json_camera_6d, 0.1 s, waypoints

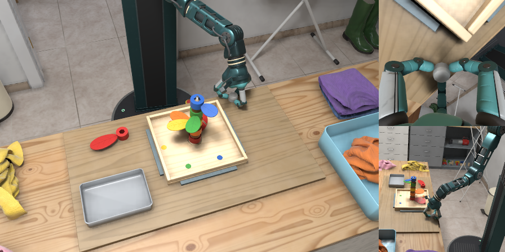R 159 -100 1293, -3 62 79, -41 -72 55, 34, tips 0 -26 137, 21 12 137, -22 13 137. Camera 966, 3 -62 -78
{"arm": {"position": [0.159, -0.100, 1.293], "rotation": [-0.911, 0.307, -0.274, -0.411, -0.724, 0.554], "gripper": 0.034, "thumb": [0.000, -0.026, 0.137], "index": [0.021, 0.012, 0.137], "middle": [-0.022, 0.013, 0.137]}}

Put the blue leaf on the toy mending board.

{"arm": {"position": [0.159, -0.100, 1.292], "rotation": [-0.914, 0.306, -0.268, -0.406, -0.724, 0.557], "gripper": 0.048, "thumb": [0.000, -0.032, 0.137], "index": [0.028, 0.016, 0.137], "middle": [-0.028, 0.016, 0.137]}}
